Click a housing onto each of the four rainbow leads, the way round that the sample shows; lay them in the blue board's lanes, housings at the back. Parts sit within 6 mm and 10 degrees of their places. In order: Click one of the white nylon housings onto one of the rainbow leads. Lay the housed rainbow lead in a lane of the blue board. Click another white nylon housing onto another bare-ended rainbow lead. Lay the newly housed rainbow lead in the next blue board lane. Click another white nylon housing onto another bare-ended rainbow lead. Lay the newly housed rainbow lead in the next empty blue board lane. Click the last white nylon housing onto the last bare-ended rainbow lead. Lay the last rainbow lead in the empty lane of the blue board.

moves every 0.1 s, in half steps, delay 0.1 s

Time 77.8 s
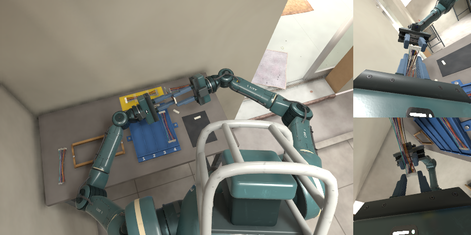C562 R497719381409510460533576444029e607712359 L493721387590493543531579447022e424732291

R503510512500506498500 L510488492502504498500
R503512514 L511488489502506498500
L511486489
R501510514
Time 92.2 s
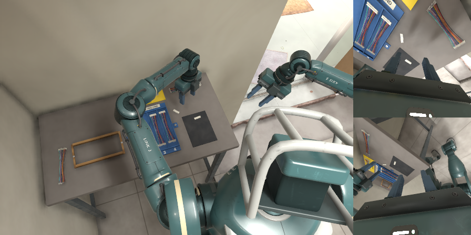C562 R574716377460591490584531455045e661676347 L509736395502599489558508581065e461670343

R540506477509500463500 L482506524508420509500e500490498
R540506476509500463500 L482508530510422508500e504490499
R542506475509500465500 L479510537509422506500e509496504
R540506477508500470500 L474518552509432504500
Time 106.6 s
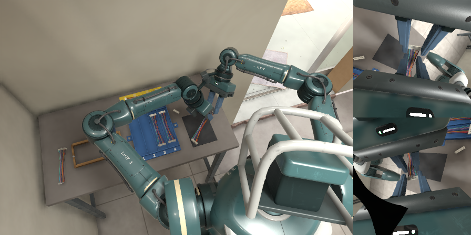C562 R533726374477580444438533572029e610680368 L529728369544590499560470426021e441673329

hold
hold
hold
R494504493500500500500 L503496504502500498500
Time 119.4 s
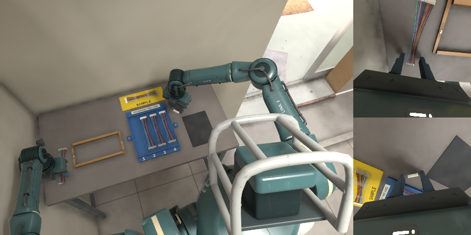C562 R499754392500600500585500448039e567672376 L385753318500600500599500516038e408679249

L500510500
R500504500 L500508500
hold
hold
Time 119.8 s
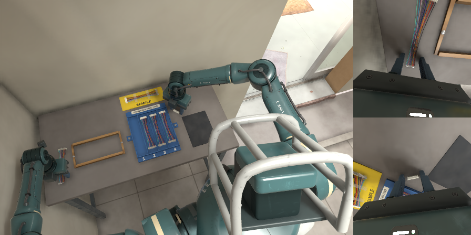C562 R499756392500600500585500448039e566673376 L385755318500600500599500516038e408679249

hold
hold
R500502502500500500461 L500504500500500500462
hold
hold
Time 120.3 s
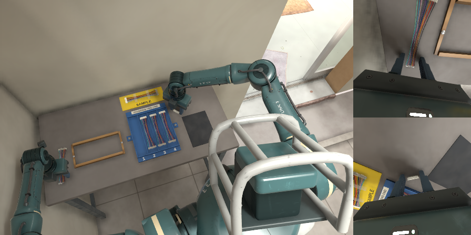C562 R499756392500600500585500448030e566673376 L385755318500600500599500516030e408679249

R500500500
hold
hold
R500498500 L500502500
R500488500 L500492500
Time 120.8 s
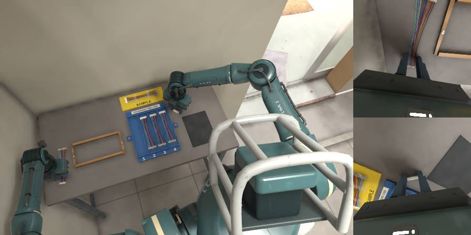C562 R499756392500600500585500448029e566673376 L385755318500600500599500516021e408679249

R500476500 L504478500
R502458502500500502500 L527458509
R508446503498498504500 L554446520500506496500e502478496
R513440507493490513500 L585442533507526491500
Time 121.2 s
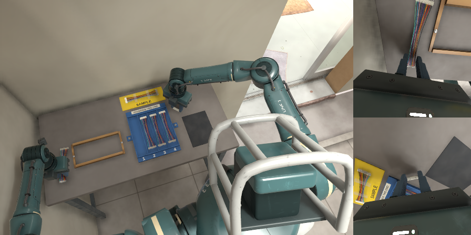C562 R500748392499600500585501448029e569669376 L390748319500600501599499515022e409677248

R519444510488480523500 L610444541512546483500
R523448512487472533500 L628450547519566476500
R523458512486470537500 L622458546525570474500
R513476507489480525500 L576478528518546484500
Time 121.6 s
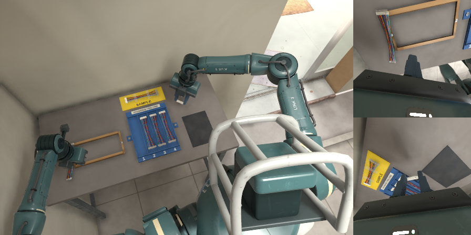C562 R504737395479597489592516463029e585669379 L414737329516598510596487475000e409676248

L527494509507518493500
hold
hold
hold
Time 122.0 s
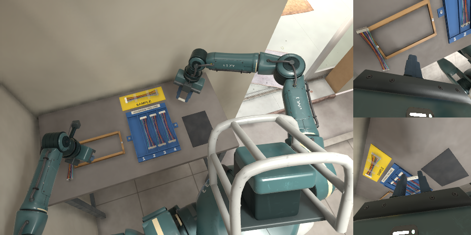C562 R505736395475596486592519466029e588670379 L417736330519597511593485467000e409676249

R502508500501510494500 L500500500
R504518500499524488500
R504530498500542478500
R506538499503558472500
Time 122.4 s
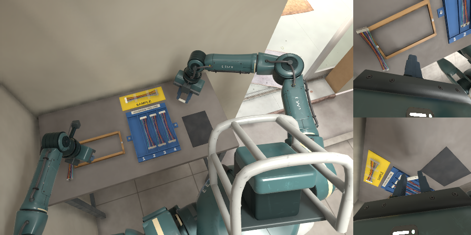C562 R505740395481598489586511451029e585669379 L417736330519597511593485467000e409676249

R508546499507566471500
R508550501509566473500
R506550501506550479500
R504548500505532486500
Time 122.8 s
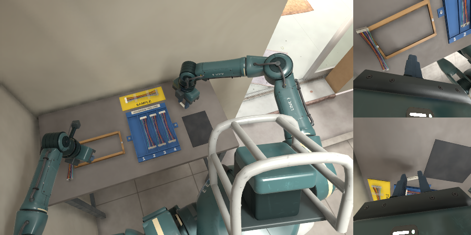C562 R507750395498600499558500419029e575668378 L417736330519597511593485467000e409676249

R504536498503514494500
R502522500
R500512500
R500508500500500500510
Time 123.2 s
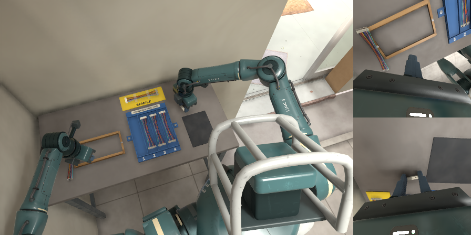C562 R507755395500600500553500415029e573670378 L417736330519597512593485467000e409676249

hold
hold
hold
R498498500
R500488500
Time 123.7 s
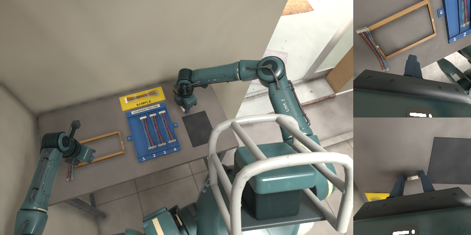C562 R507756395500600500553500415039e573671378 L417736330519597512593485467000e409676249

R500474500
R500456500
R500446500
R500462500
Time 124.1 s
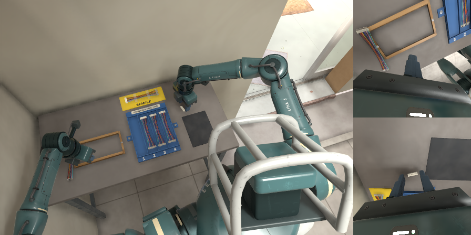C562 R507748395500600500553500415039e575666377 L417736330520597512593485467000e409676249

hold
R500500500
R500500500
hold
B500496496
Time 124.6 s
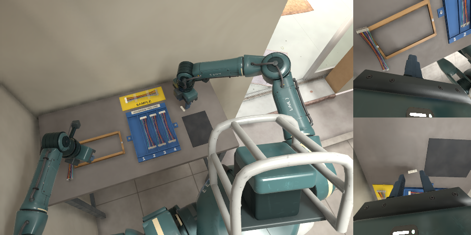C562 R507746395500600500553500415039e575666377 L417736330519597511593485467000e409676249

B499488488
B498480480
B497473474
B496469471
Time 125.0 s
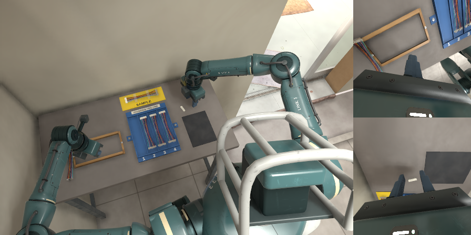C562 R521746399500600500549500413039e587666378 L427736339520597511591485462000e415676258

B496468470
B497471471
B498475475
B498482482
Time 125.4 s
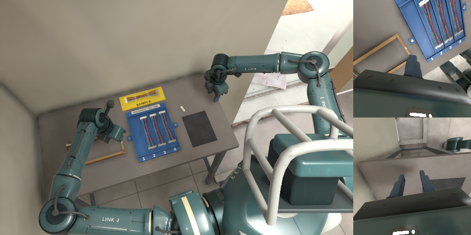C562 R544746404500600500541500409039e608666377 L446736352521597509588485455000e426676273

B499490490
hold
hold
hold
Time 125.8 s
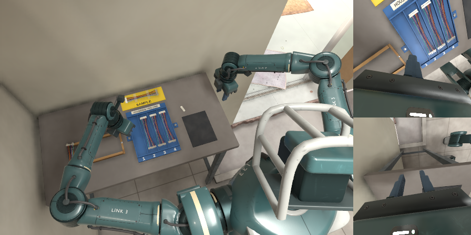C562 R548746405500600500540500408039e613666377 L450736354521597508587485453000e429676276

hold
hold
hold
R490490497498490502500 L490492493498490500500
R480482495496478506500 L477486487494476498500
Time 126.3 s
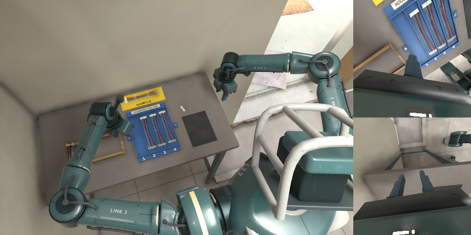C562 R548746405500600500540500408039e613666377 L450736354521597508587485453000e429676275

R472478493495458512500 L465484480488452499500
R468482492495438518500 L461490478484432499538
R468484492495428522500 L459492476482420499500
R468486492497428524500 L461494478482418497500
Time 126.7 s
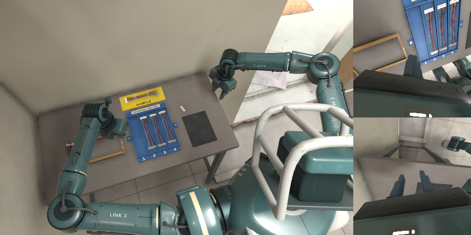C562 R542741403491599495569502428039e613668378 L442733350519598508598481491008e428677270

R468488492499428524500 L463496478482416497500
R468488492503426526500 L463498478482416499500
R470490492506426530500 L463498478482416499500e501496482
R470490494506428532500 L463498480484416499500
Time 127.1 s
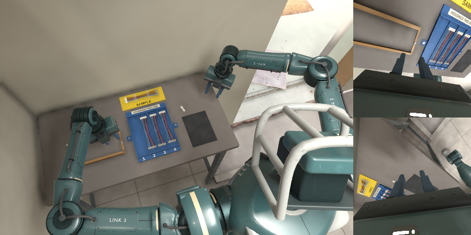C562 R535739402479597487595517473039e614674379 L434732345518598506584482551038e428677266

R470490494510430532500 L463498480484416501500
R470492492512432531500 L463502478484416501500
R470494492514432533500 L463502478486416501500
R470494494516432535500 L463500480486418499500
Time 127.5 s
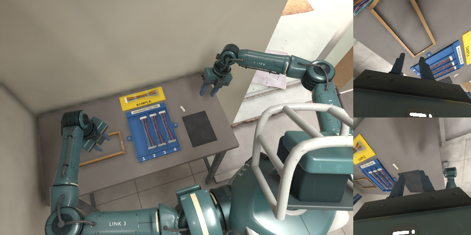C562 R529737400466592479590538522039e614680379 L426732341515599505539489592038e429678263

R470494492518434537500 L463500480486416501500
R472494491520436539500 L463502478486416501500
R472494491524438541500 L463504478486416501500
R470494494526438541500 L461504478486416501500
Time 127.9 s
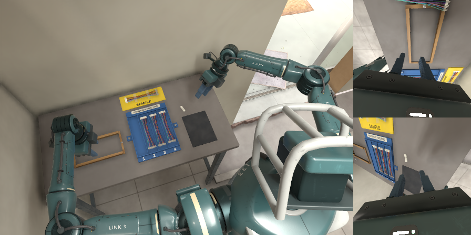C562 R523736398455584471556552564039e614687379 L419733336513599504479499598038e429679261

R470496494526440543500 L461504478488416503500
R470498492528442543500 L461504478488416503500
R470498492530444545500 L459506478488416503500
R468498492532446546500 L457508478488416503500
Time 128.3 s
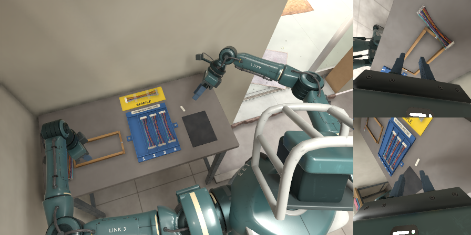C562 R516736397444575465507546588039e611695378 L411733331511599502427507568038e429680259

R468500494534448546500 L455512476490416503500e502496494
R468504492537450548500 L453514474490416503500
R466508492536454546500 L446520471490420505500
R468518492532462540500 L442526471492430504500
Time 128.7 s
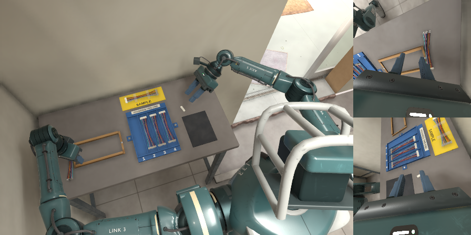C562 R510736395435564459461518590039e607702376 L401736326509600501401509513038e429680258

R474518493519476527500 L453526478496456502500
R486520497 L467524486
R496512500502498502500 L484516495
L496506498500500502500
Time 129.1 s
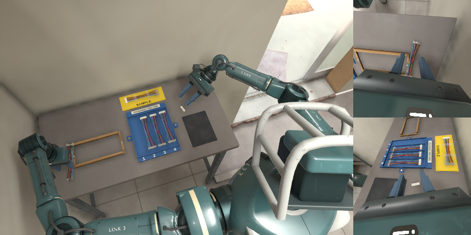C562 R505740394431559457447500585039e604706374 L392741322508600500401508486038e429680259

R500500498
L500498500500500500500
hold
L500500500
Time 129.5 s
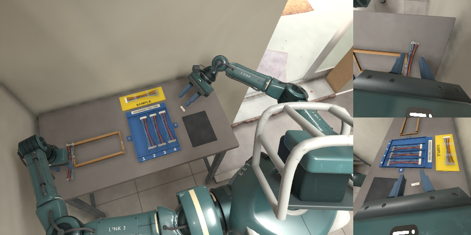C562 R505740393432559457447500585039e604706374 L392742322508600500401508486038e429680259

R500502500 L502502500500500500495
R500512500 L502510500500502502500
R500528500 L500522500500504502500
R500546500 L500536500500508504500
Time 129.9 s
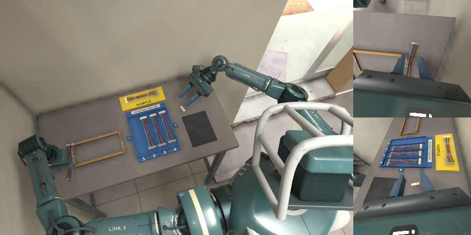C562 R505742393432559457447500585039e604707374 L392743322507600500401507487033e429681259

R498556500500502500500 L502546500500510504500
R500550500 L502542498
R500536500 L502532498502504502500
R500522500 L502522500
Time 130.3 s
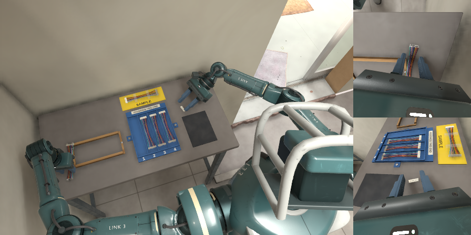C562 R505752393431559457447500585039e602711372 L392751322505600500400505492033e429682259

R500514500 L500516500500500500500
R500506502 L500510500
R500504500 L500508500
hold
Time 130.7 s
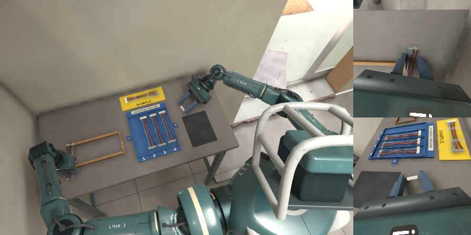C562 R505755394431559457447500585039e601712371 L392755322505600500400505492033e429682260

R500500500
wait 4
L500504500
R498500500500500500460 L500506500500500500467
hold
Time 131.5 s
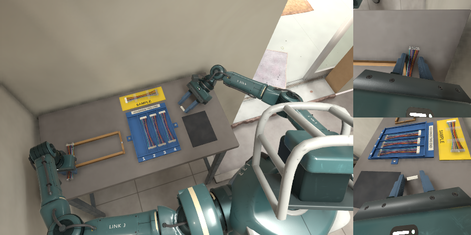C562 R505755393431559457447500585039e601712371 L392755322504600501400504492033e429682260

hold
hold
hold
hold
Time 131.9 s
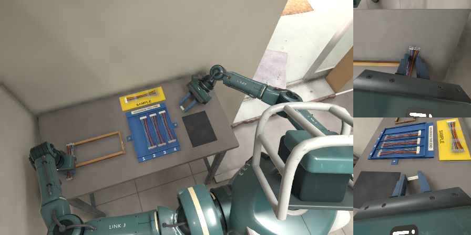C562 R505755393431559457447500585029e601712371 L392755322504600501400504492021e429682259

R500498500 L502502500
R500490500 L502492500
R500476500 L502478500
R502452500 L500452500
R502432500 L504432502500502500500
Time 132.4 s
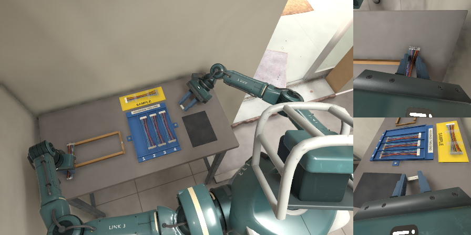C562 R505750393431559458447500585029e603710373 L392750322505600501400505492021e429682258

R504424496500498500500 L524426507500510498500
R504426492498496498500 L549428514500522496500
R505434486498496492500 L569438518502548492500
R505442484497494488500 L581446520503574488500
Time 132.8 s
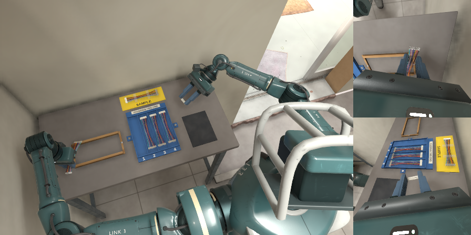C562 R506734392433560456446502584029e605703375 L401735324507600500401507510021e429680256

R505452482497494488500 L583456522507588486500
R505460484495494488500 L577464520509590486500
R505464484495494488500 L573470518511590483500
R503466484495492486500 L571472518511590483500
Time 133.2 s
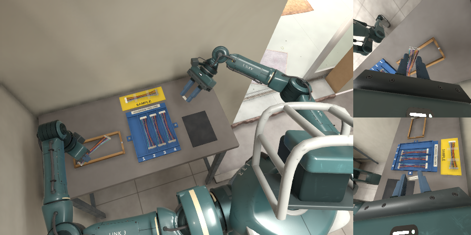C562 R507725388441564452443509582029e603696377 L418727328516599499428512569021e429680257

R503470482497492486500 L571474518515590483500
R503472484497494488500e490484499 L571476518517590483500e499488516
R505474484497494488500e488474501 L571476518519588483500
R503476482495494488500 L569476518521588483500
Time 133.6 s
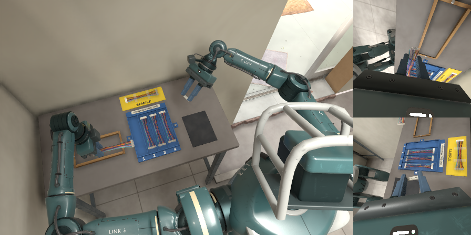C562 R508719385449568447440516579029e600691377 L433721332525597497486507599021e429678260

R503476482497494486500 L569480516523588483500
R503478482497494486500 L567482517525586481500
R503476482497494486500 L569480518527586481500
R503480482497494488500 L569482518529586480500
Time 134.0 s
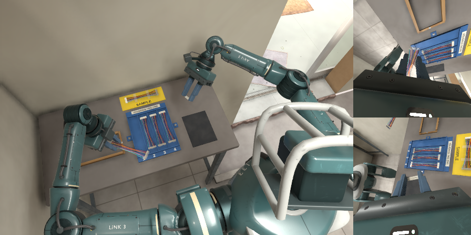C562 R508714382457571444439523576029e597687377 L445718336533594495540490591021e429677263

R501480482497494488500 L571484518531584480500
R501482478497494486500 L569484518533582480500
R501482478497494486500 L571484520535582480500e501488528
R501484478497494488500 L573484520537582480500
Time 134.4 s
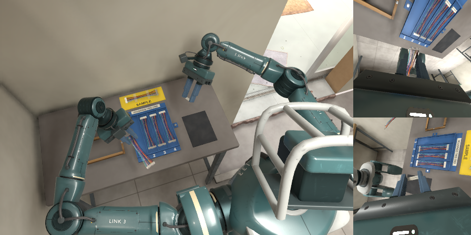C562 R508710377468574441439531573029e592682375 L462714340543590493584463539021e429675270

R501486476497494488500 L575486520539580480500
R501486474497494486500 L577488520541580478500
R499488472497494486500 L581488522543578478500
R496490468497494488500 L587490524545576478500
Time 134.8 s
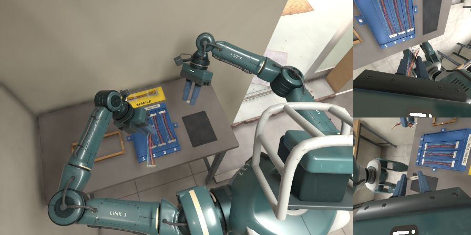C562 R508707372476575438439538570029e589679374 L476711344550586492584449483021e429675276

R492498458499494488500 L594494527543570480500
R489504450499496490500 L596498529537558482500e513498557
R488512455 L575504524521534489500
R488516469 L549506516508512496500
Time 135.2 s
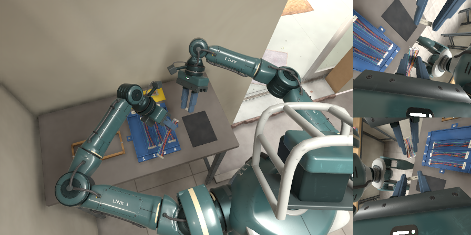C562 R506707362484576437440543567029e585678373 L497711351557582490557452433021e431675289

R493512482 L522506507
hold
hold
hold
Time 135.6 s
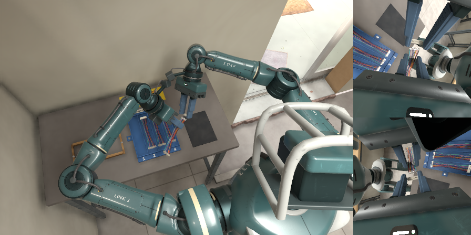C562 R505709360484576437440543567029e585679373 L500711352557581491557452433021e432675291

hold
hold
hold
L498500500
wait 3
R494498496496488502500
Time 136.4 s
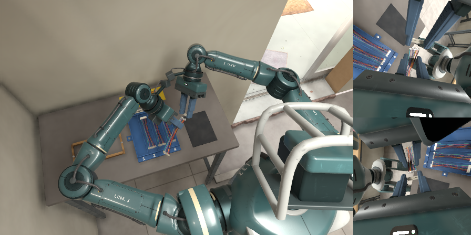C562 R505709360484576437440543567029e585679373 L499711352557581491557452433021e432675291

R488498495494476506500
R486502493496482504500
R492504494
R498504498500498500500
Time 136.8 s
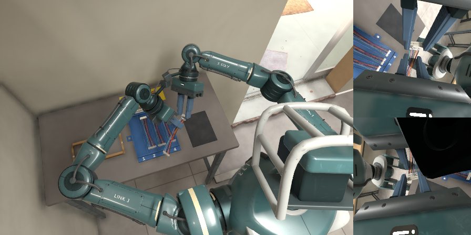C562 R503709359489574434432543559029e579680370 L499711351557581491557452433021e432675291

hold
R498500500
R498498498500502500500
R500498496502506500500
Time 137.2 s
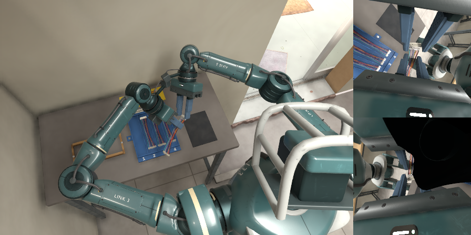C562 R503709359489574433431543558029e578680369 L499711351557581490557452433021e432675291

R500500496504508500500
R500502498506510502500
R498502498506510502500
hold
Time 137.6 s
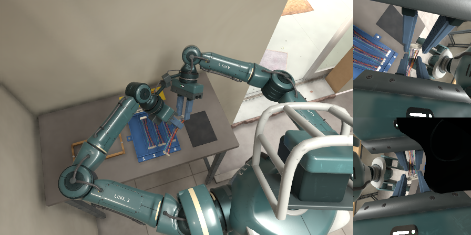C562 R503709358486576436434541563029e581680371 L499711352557581491557452433021e432675291

hold
R500500500
hold
R500500498
R496502496502500498500
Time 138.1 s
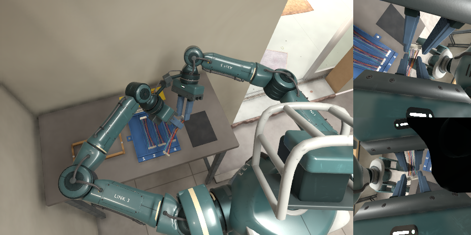C562 R503709358484576438436540565029e582680372 L500711351557581491557452433021e432675291

R494502494504500498500
R494502492502498500500 L502498504502500500500
R493502490 L504496508504498498500
R491502486498498502500 L507492510
